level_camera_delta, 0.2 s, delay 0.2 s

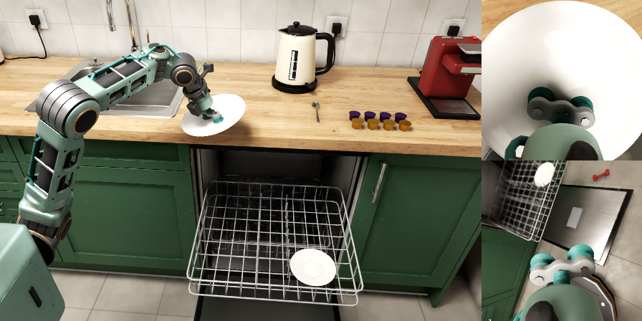R -123 628 309, 37 76 53, 49 33 -81, 40. L -77 533 939, 37 90 23, 72 -12 -68, 0. Camera 1359, 0 59 81, 100 0 0

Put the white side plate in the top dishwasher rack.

R500500501500500500500 L521524409499510483500
